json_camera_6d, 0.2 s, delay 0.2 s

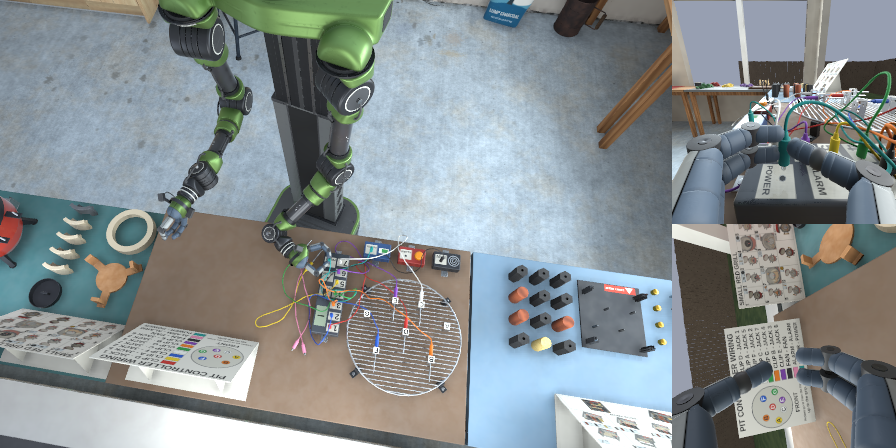R -546 47 1382, -46 86 24, 17 -19 97, 22, tips 0 -20 129, 12 20 131, -12 19 131. L -17 130 1540, 99 13 -7, -15 94 -32, 4, tips 0 11 126, 12 -9 129, -12 -10 130. Base. Camera 2389, 0 -41 -91
{"right": {"position": [-0.546, 0.047, 1.382], "rotation": [-0.874, -0.482, 0.057, 0.166, -0.186, 0.968], "gripper": 0.022, "thumb": [0.000, -0.020, 0.129], "index": [0.012, 0.020, 0.131], "middle": [-0.012, 0.019, 0.131]}, "left": {"position": [-0.017, 0.130, 1.540], "rotation": [-0.026, -0.326, -0.945, -0.150, 0.936, -0.319], "gripper": 0.004, "thumb": [0.000, 0.011, 0.126], "index": [0.012, -0.009, 0.129], "middle": [-0.012, -0.010, 0.130]}, "base": [0.000, 0.000, 0.000]}

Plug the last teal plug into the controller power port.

{"right": {"position": [-0.546, 0.047, 1.382], "rotation": [-0.874, -0.482, 0.056, 0.165, -0.187, 0.968], "gripper": 0.022, "thumb": [0.000, -0.020, 0.129], "index": [0.012, 0.021, 0.131], "middle": [-0.012, 0.019, 0.131]}, "left": {"position": [-0.016, 0.131, 1.544], "rotation": [-0.009, -0.337, -0.941, -0.152, 0.931, -0.332], "gripper": 0.000, "thumb": [0.000, 0.003, 0.122], "index": [0.012, -0.001, 0.125], "middle": [-0.012, 0.000, 0.125]}, "base": [0.000, 0.000, 0.000]}
